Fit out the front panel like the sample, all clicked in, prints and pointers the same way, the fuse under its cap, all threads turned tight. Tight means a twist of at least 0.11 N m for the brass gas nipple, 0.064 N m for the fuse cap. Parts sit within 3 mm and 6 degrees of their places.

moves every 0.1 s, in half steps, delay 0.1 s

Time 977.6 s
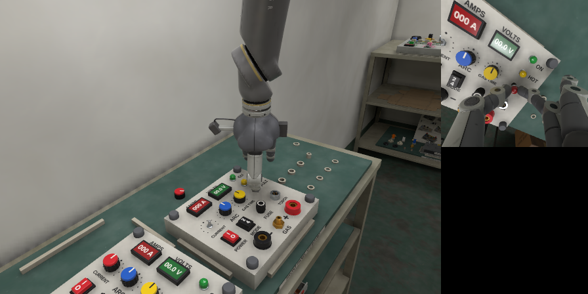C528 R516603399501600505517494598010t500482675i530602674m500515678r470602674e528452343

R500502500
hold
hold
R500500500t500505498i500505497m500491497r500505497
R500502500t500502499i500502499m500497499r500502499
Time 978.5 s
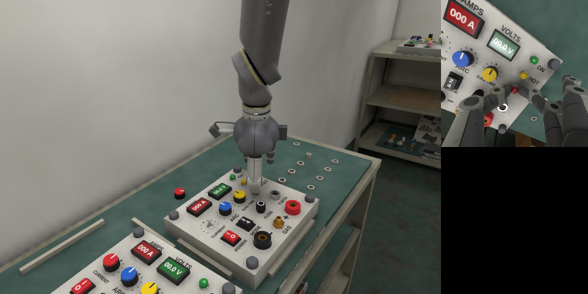C528 R516604399501600506518494598014t500480676i530602674m500518678r470602674e528452343

Ri500507496m500502500r500507496
Ri500513491m500502500r500512492
R500498500t500499500i500511492r500516488
R501486502497500500500i500510492r500512491
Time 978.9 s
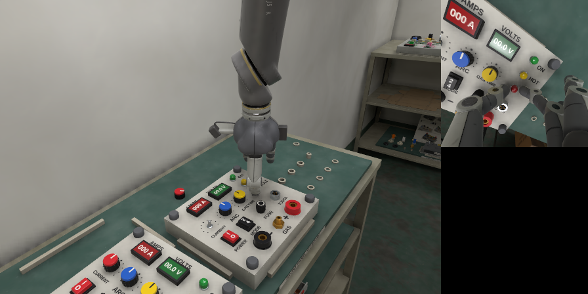C528 R516604399501600506518494598018t500478676i530608670m500520678r470607671e528452343

R500474503496500501500t500504500i500513489m500496500r500514489
R500478503i500511491m500495500
Rt500504500m500495500
R500496500t500504500m500495500
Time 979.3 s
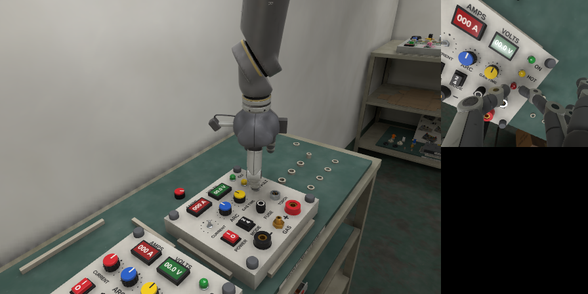C528 R516600399500600504518496598014t500480676i530622659m500518678r470620661e530450343

Rt500504500m500495500
Rt500504500m500495500
R500502500t500504500m500495500
R500504500t500504500m500495500
